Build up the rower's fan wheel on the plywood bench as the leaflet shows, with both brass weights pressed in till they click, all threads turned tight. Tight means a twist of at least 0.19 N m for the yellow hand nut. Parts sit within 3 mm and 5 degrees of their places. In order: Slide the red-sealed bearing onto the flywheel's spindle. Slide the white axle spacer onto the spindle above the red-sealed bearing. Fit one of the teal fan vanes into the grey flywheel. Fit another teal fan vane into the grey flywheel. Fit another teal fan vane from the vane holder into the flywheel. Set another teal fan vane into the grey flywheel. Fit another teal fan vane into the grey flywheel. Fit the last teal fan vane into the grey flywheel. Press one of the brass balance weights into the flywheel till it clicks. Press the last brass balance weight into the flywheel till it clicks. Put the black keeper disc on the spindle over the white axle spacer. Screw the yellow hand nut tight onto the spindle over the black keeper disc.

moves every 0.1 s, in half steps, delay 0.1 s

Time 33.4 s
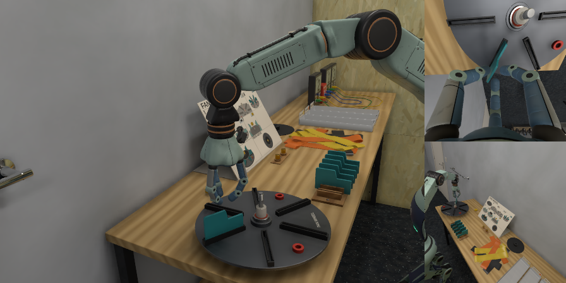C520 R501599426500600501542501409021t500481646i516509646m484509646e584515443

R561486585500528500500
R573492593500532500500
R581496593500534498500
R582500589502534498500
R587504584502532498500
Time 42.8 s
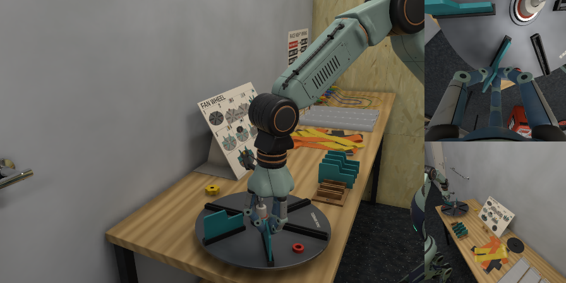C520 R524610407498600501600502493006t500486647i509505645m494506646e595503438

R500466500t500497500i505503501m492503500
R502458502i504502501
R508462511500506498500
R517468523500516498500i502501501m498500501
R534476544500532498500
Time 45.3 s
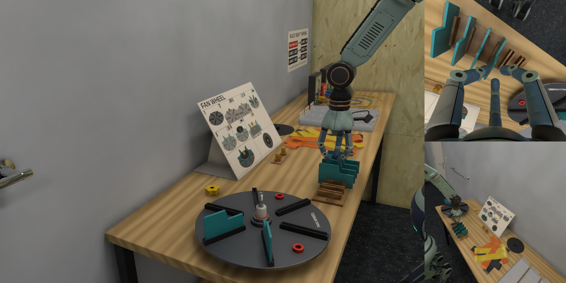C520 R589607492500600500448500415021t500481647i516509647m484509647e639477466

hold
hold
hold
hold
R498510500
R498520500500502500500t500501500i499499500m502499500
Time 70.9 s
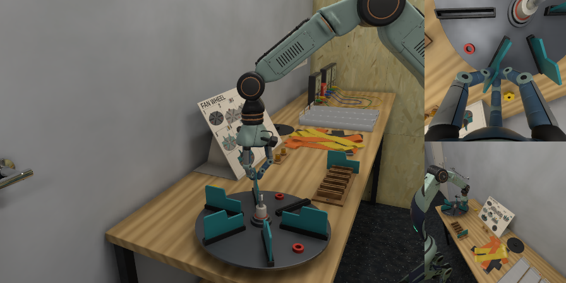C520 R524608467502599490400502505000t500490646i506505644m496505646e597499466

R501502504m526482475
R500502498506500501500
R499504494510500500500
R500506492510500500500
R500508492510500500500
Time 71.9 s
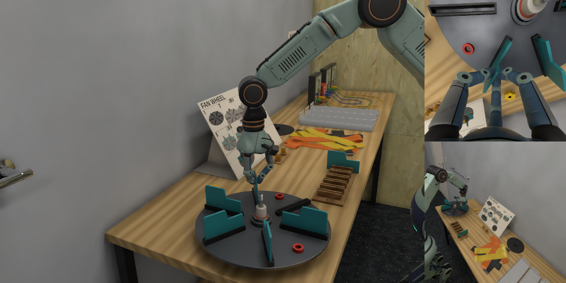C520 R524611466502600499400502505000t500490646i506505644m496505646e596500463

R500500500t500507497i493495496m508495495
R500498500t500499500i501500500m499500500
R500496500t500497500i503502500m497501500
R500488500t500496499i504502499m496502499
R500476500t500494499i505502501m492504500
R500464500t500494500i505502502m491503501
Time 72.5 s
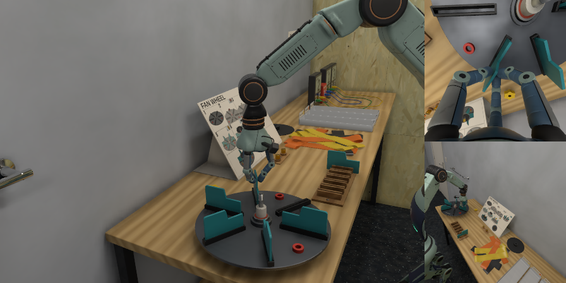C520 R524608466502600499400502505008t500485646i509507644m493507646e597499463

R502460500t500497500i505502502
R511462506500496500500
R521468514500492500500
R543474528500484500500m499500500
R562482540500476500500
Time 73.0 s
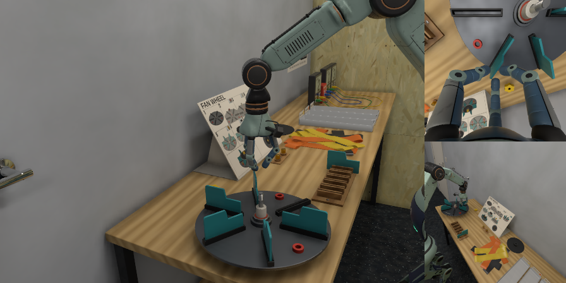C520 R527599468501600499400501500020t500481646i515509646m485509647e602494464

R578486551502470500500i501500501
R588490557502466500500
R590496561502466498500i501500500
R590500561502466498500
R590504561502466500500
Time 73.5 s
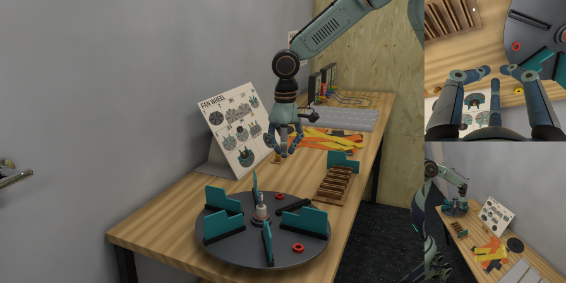C520 R553596484501600500405501468021t500481646i516509647m484509647e622483468

R590506561502466500500
R590510561502464498500
R590512561502464498500
R590514561502466500500
R590514561502466500500
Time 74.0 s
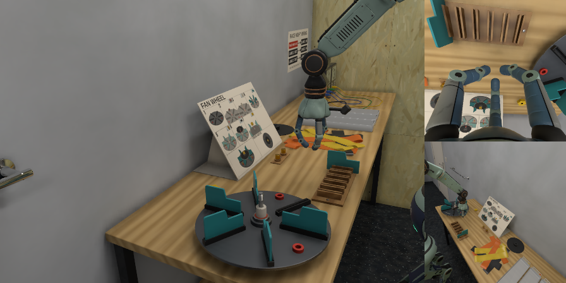C520 R575598499500600500419500441021t500481646i516509646m484509647e633479468

R590516561502464498500
R590518561502464498500
R581520555502470500500
R569522547502474500500
R548522533502480498500
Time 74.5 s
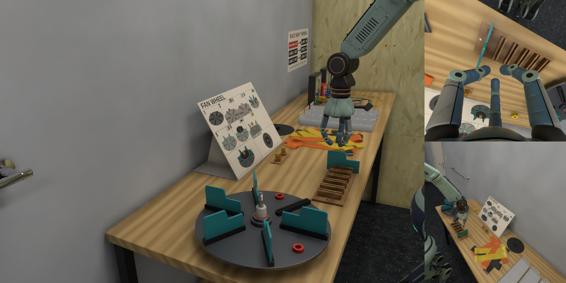C520 R599603514499600500441499419021t500481646i516509646m484509647e640477469

R529522522502488498500
R513520512
R503520504
R500512500
R500504500
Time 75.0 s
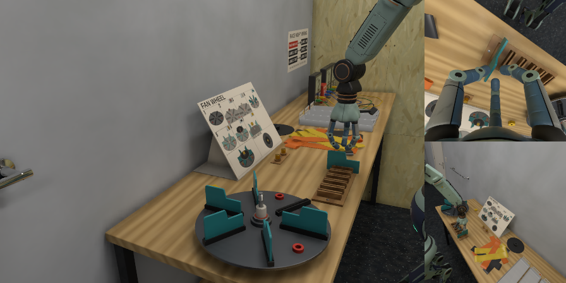C520 R605609518500600500448500415021t500481646i516509646m484509647e638478473

R500502500
hold
hold
hold
R500510500
R500520500500502500500m501499500
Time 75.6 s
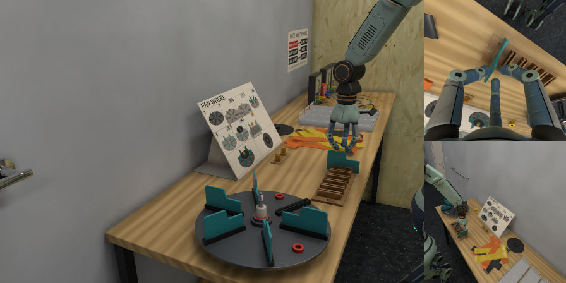C520 R605609518500600500448500415021t500481646i516509646m484509647e637478474

R498526500t500503499i495498498m505497498
R498528500t500504501i496498500m505497500
R500524500
R500518500t500503501i498499501m503498501
R500510500t500505500i496498500m504498500
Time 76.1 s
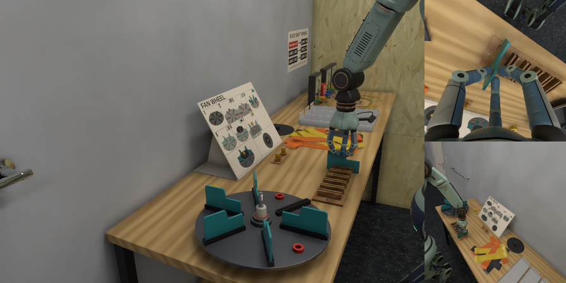C520 R605616518500600500447500415013t500485647i513507646m488507647e633480478

Rt500506500i496498500m505497500
Rt500501500i496498500m505497500
Ri500499500m506496499
R500500500t500508496i492495495m509494494
R500494500t500519490i482489487m519488485
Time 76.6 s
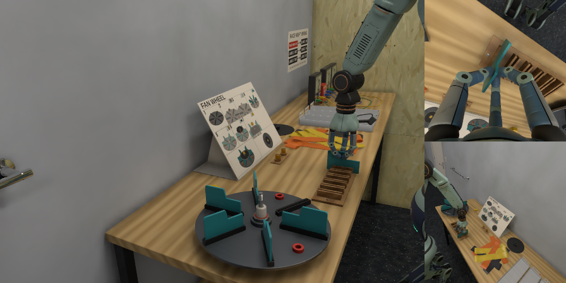C520 R605617518500600500447500415006t500486648i509506647m493505648e633481479

R500486500t500527484i473484477m527483475
R500480500t500526483i473484477m527482474
R500476500
R500472498m526482475
R498470498
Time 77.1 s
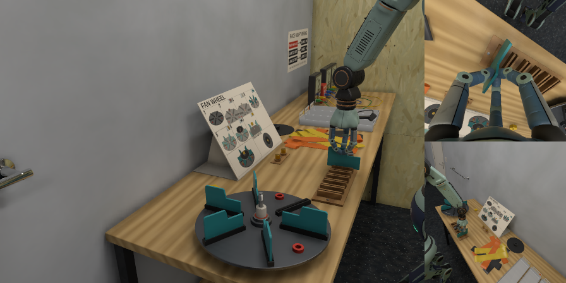C520 R605613518500600500447500415000t500490646i506505645m496505646e635479476

R492472491500508500500m526482476
R483476479500520500500
R469480460498536498500
R453482440496552499500
R442484426496564499500
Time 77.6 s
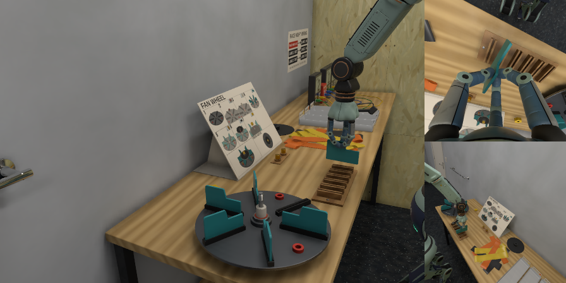C520 R601606513501600500434501424000t500490646i506505645m496505646e639477470

R433486416496574501500
R430490412496578501500
R430492412494578501500
R430492412494578501500
R430494410494580501500
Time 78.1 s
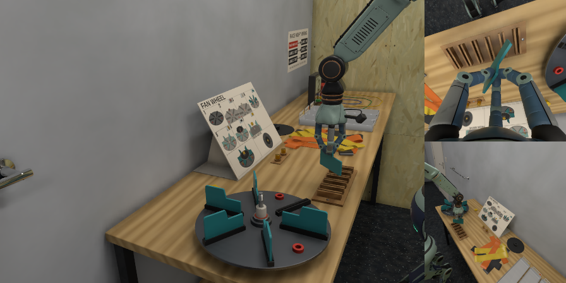C520 R581602489501600498400500490000t500490646i506505645m496505646e636477465

R430496410493580504500
R430498410493578504500
R430498412495578503500
R430500412495578503500
R438502419495570505500
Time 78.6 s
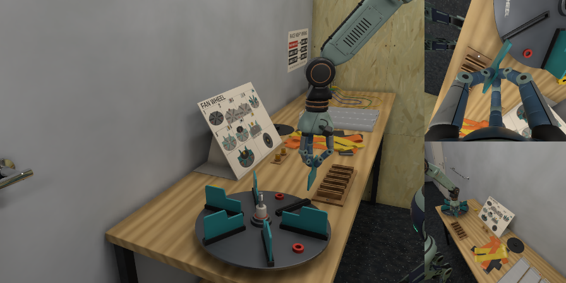C520 R563601467497600496416500555000t500490646i506505645m496505646e629479463

R447504431495560505500
R463504451496544503500
R478506472496526503500m525482477
R489506488498512502500
R495506497
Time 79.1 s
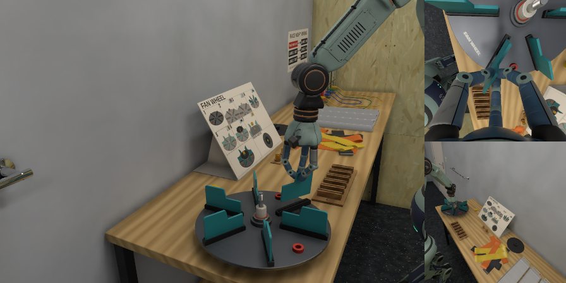C520 R551602451493600496451500587000t500490646i506505645m496505646e621482459

hold
R500502500498500500500
hold
hold
R500502500
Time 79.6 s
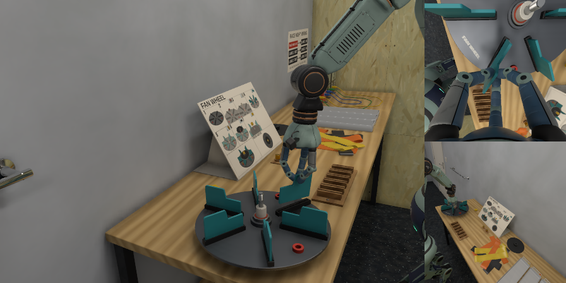C520 R550603451492600496453500588000t500490646i506505645m496505646e621483459

hold
hold
hold
R498504502
R496508503498500498500
R496510503
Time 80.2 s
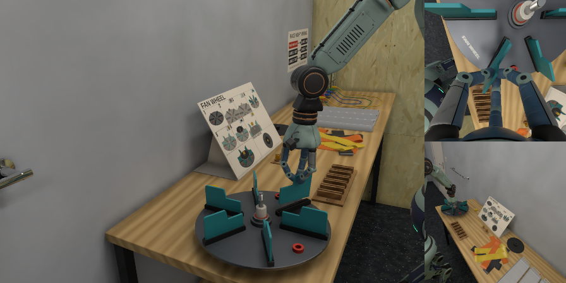C520 R550604451492600496453500588000t500490646i506505645m496505646e620483459

R498512502
R502514500
R502514500
R502510502
R505506503
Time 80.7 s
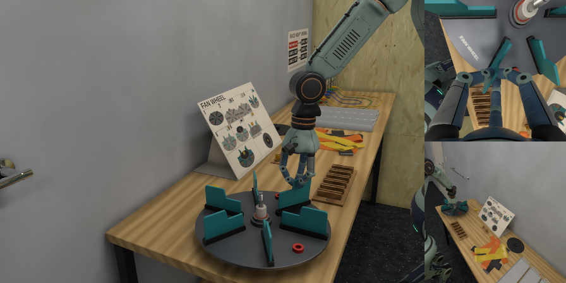C520 R550607451493600495453501588000t500490646i506505645m496505646e618484459

R507502503
R504502501502500500500
R498504498503500495500
R493504497504500491500
R493506495506500491500m524481478
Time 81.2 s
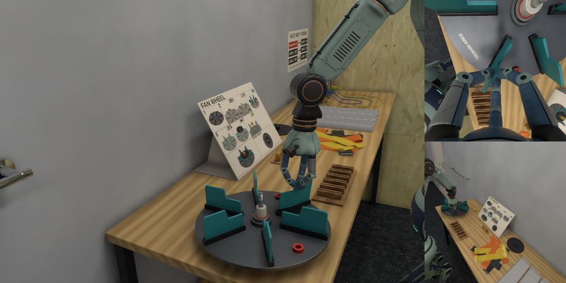C520 R551608452494600496453501588000t500490646i506505645m496505646e617484459

R493508495506500491500t500525483m527482475
R495508497
R498508498
hold
R500502500
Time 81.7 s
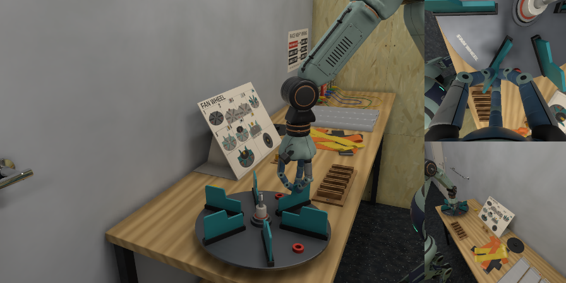C520 R549610451500600499453501588000t500490646i506505645m496505646e612487458

hold
hold
R500500500t500519488i480487484m521486482
Rt500507497i493495496m508495495
R500498500t500499500i501500500m499500500
R500496500t500497500i503502500m497501500
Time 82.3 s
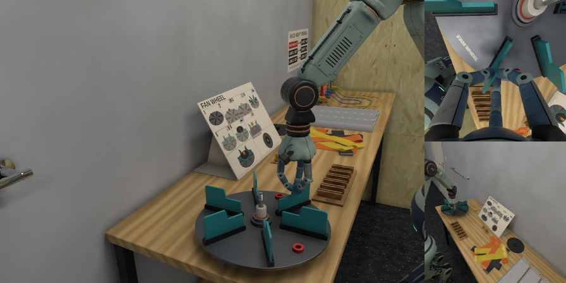C520 R549610451500600499453501588002t500489646i507505645m495506646e612487458

R500488500t500496500i504502500m496502500
R500476500t500493499i506502500m492503500
R500466500i506502501m492503500
R500460500t500495500i506502501m492503500
R500466502t500494500i508504501m491504500
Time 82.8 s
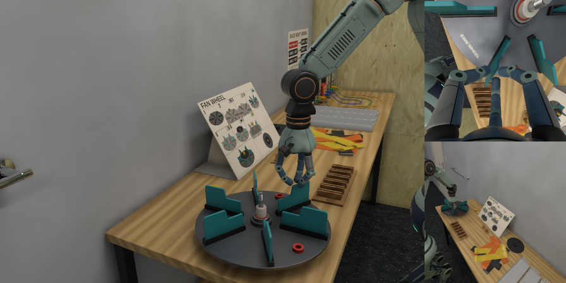C520 R549604451500600499453501588017t500481646i513508645m487509646e615485458

R502476510m493503501
R502482530
R503490554
R506498585m499500500
R508504607
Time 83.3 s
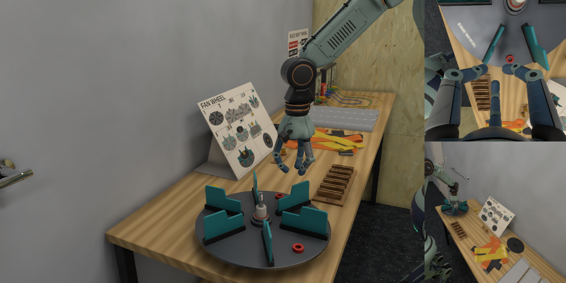C520 R550599460500600499453501588031t500476646i520512646m480512647e619483460

R508510617
R509514621502500500500
R508518623
R508520623
R508524623
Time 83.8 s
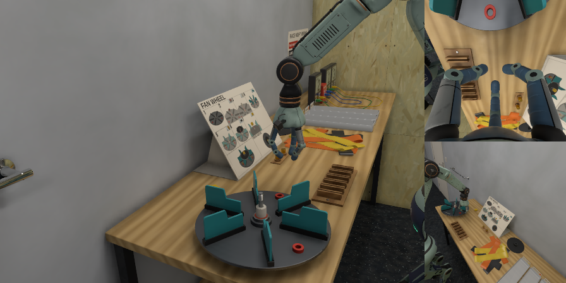C520 R553603495500600498453502588032t500476646i520512646m479512647e617486472

R509526623
R509528621504500501500
R507530621
R508530623
R508532623
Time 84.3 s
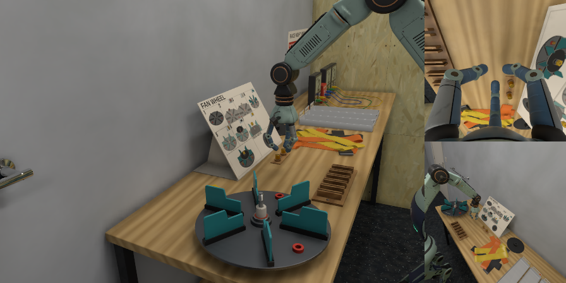C520 R555610525500600499453501588032t500476646i520512646m479512647e613492484

R507530609
R507530592504500499500
R505530564
R502528540
R500524518
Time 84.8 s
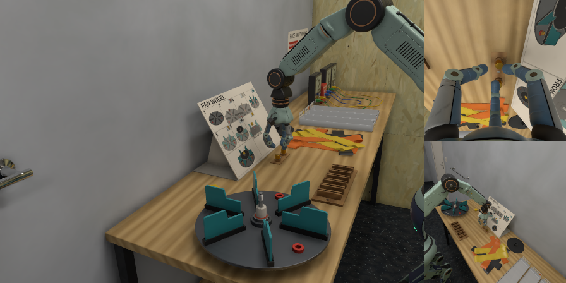C520 R558618550500600500453500588032t500476646i520512646m479512647e608503499

R499520504
R500512500
R500506498
hold
hold
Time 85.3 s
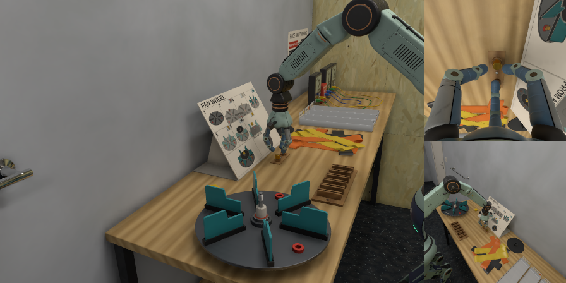C520 R558621551500600501453500588032t500476646i520512646m479512647e607506502

hold
R496508499
R489516496t500503500i498499500m502499500
R489520496498500500500t500504499i494497498m506496498
R496520499t500503500i497498500m504498500
R500518500t500503501i497498501m504498501
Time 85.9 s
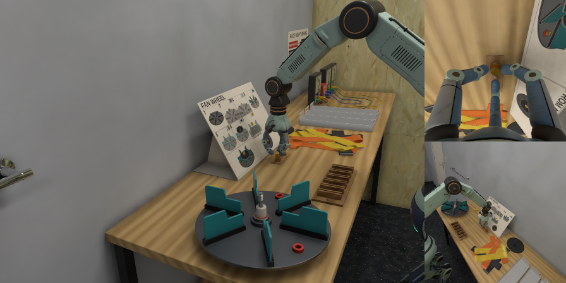C520 R556625551500600500453500588025t500479646i517510646m482510646e605507502

R500514500t500503501i498499501m503499501
Rt500504500i497498500m504498500
R500502500t500505500i496497500m505497500
Rt500505500i496498500m505497500
Rt500501500i499500500m501499499
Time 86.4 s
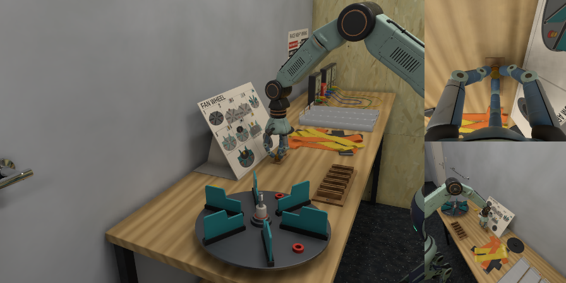C520 R556627551500600500453500588017t500484647i514508647m487508647e604509503

Rt500509495i488493493m513492492
Rt500518489i477486483m524486482
Rt500524485i470483476m530482475
R500494500i471483478m529483477
R500488500i472484478
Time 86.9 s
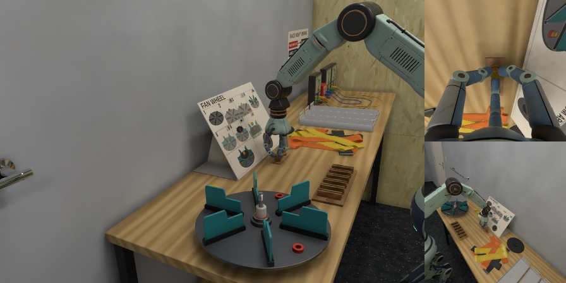C520 R556627551500600500453500588012t500486645i512508645m488507646e604509503

R500480500
R498474498t500517491i478487485m523487484
R494470489t500515492i480488487m521488486
R490466473500502500500
R481464447500504500500
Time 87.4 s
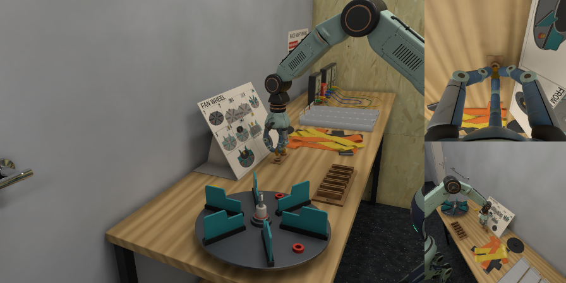C520 R555621549500600500453500588013t500486646i512508646m488507646e606506501

R471464422500504500500
R465462403500504500500
R462464389500506500500
R464466385498506500500t500517491i479487486m522487485
R467466382498506500500t500519489i476485483m525486482
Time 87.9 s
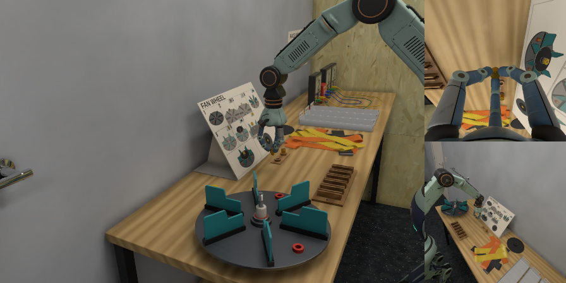C520 R546611524500600501457499590013t500486646i512508646m488507646e607498488

R471466383498506498500t500521487i473484480m528484479
R475470383498506498500t500522486i472483478m529483477
R477472382498506500500
R481472379498508500500
R485476379498508500500
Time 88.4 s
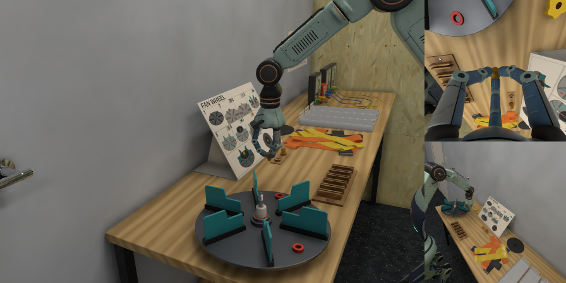C520 R538602492500600501463499593012t500486645i512507645m489507646e608491473

R487480380498506500500
R491484379498506500500
R495486378498506500500
R499490380498506498500
R502494381498506498500
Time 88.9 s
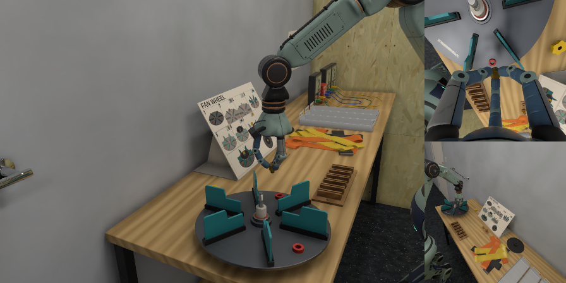C520 R535597458500600501469499595012t500486645i512507645m489507646e610488461

R504500381498506500500
R507506378498506500500
R511512379498506500500
R514520383498506500500
R515528395498506500500
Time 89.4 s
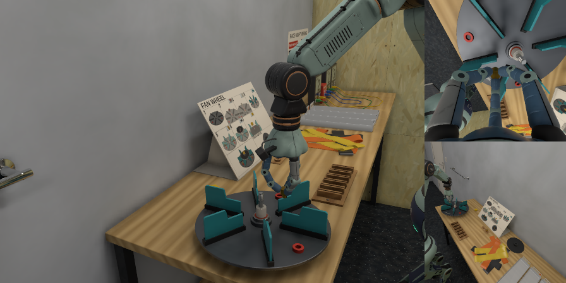C520 R538599422500600501475499597012t500486645i512507645m489507646e608490447

R514536409
R511546434498502500500
R506554462498502500500
R503550483
R501536496
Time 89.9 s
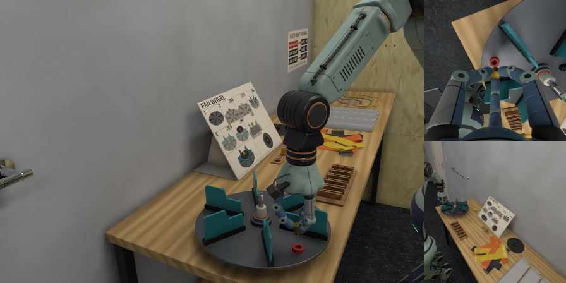C520 R540612406500600501478499597012t500486645i512507645m489507646e602496438

R500518502t500519489i474485481m526485481
R500506502t500515492i480488486m521488486
hold
R500502500
hold
hold
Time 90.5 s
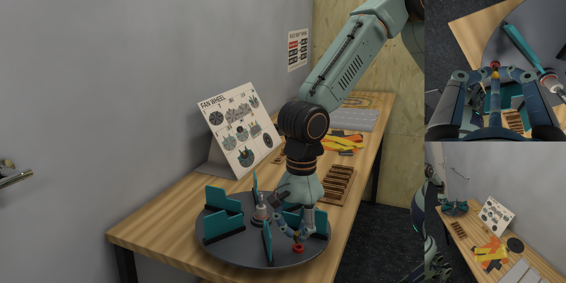C520 R540614406500600500478500597013t500486645i513507645m488507646e601497438

hold
R502506502
R505514505502500498500
R505514503
R500512500
R500512500
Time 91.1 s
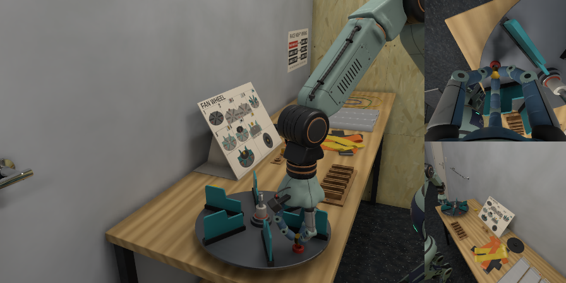C520 R541617407501600501478499597013t500486645i513507645m488507646e600498438

R500510500
hold
R500502500
hold
hold
R500506502
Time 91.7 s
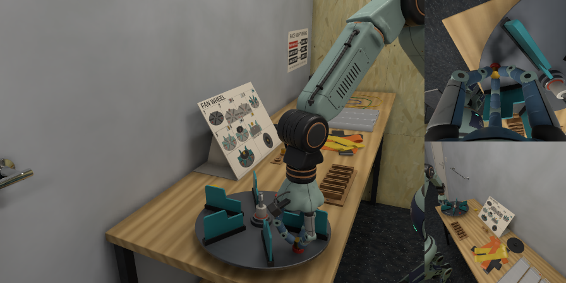C520 R541619407501600501478499597013t500486645i513507645m489507646e599499437

R500514502
R502514500
R502518500t500518490i477487485m523487484
R500518500t500520488i475485482m526485481
Rt500522486i472484479m528483477
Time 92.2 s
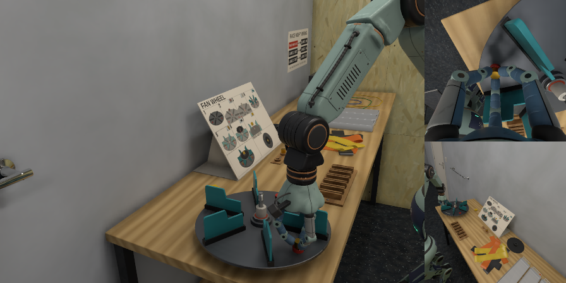C520 R541620407500600501478500597012t500486645i512507645m489507646e598499437

R500508500t500522487
R500502500
R500496500m528483478
R500492500
R500492500t500520489i475485482m526485481
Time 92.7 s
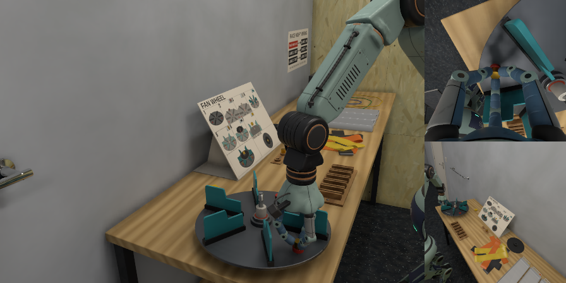C520 R541620407501600501477499597012t500486645i512507645m489507646e599499437

Rt500522487i472484479m529483477
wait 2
Rt500512494i485491491m516491490
R500496500t500500501i500500501m501500500
Rt500498500i502501500m498501500
Rt500496500i503502500m497502500
R502490500t500497499m498501499
R502476500t500501499i499499499m501499499
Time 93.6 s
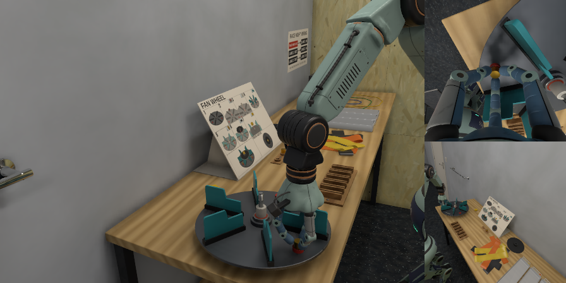C520 R541619407501600501477499597018t500483646i515509646m486509647e599499437

R502466502t500496500i504502500m495503500
R500460502t500496501m494503501
R500456500t500495501i505503501
R500452502t500497501
R503452514i502501501
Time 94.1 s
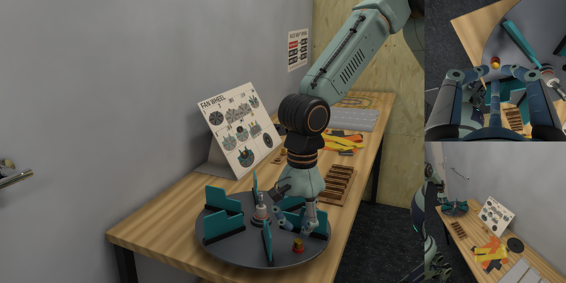C520 R541609407501600501477499597028t500478646i519511646m481511647e603495439

R504454530
R508464556t500499500
R511470580
R513478601
R516484615
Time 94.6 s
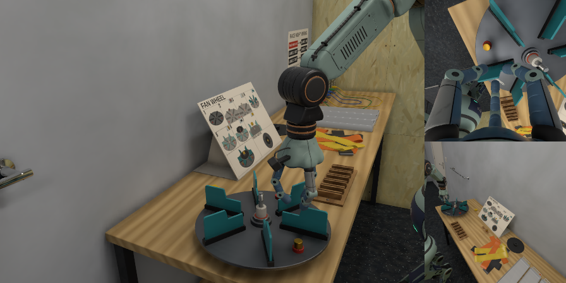C520 R543598422501600500477500597031t500476647i520512647m480512647e612487449

R516492617
R517496619
R515500619
R515506619
R517510619
